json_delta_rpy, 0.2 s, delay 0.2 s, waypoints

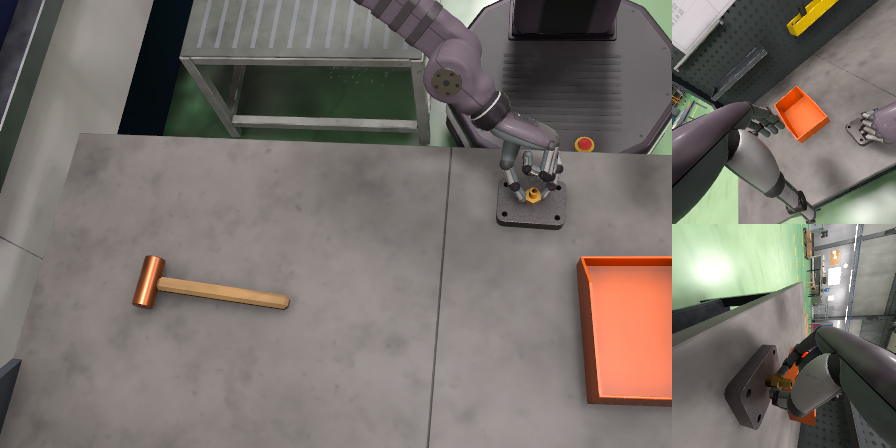R 595 -111 46, 68 15 -72, -18 98 3, 6, tips 15 27 139, 15 57 140, 7 38 66, -9 37 57, -23 35 52. L 525 72 274, 0 0 -100, -100 0 0, 114, tips 15 24 137, 21 -109 141, 4 -109 140, -13 -110 136, -28 -111 118. Camera 1043 -202 1068, -34 -21 -92, -13 98 -17

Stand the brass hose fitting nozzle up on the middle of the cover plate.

{"right": {"position": {"x": 0.2, "y": -0.4, "z": 0.2}, "rotation": {"roll": 0.3, "pitch": 0.4, "yaw": -0.2}, "grip": 0.09, "thumb": {"thumb_x": -0.1, "thumb_y": -3.7, "thumb_z": 0.1}, "index": {"index_x": -0.1, "index_y": 3.5, "index_z": 0.1}, "middle": {"middle_x": 0.0, "middle_y": 0.0, "middle_z": -0.1}, "ring": {"ring_x": 0.0, "ring_y": -0.8, "ring_z": 0.4}, "little": {"little_x": 0.5, "little_y": -0.5, "little_z": 0.2}}, "left": {"position": {"x": 0.1, "y": 0.0, "z": -0.1}, "rotation": {"roll": 0.0, "pitch": -0.1, "yaw": 0.0}}}
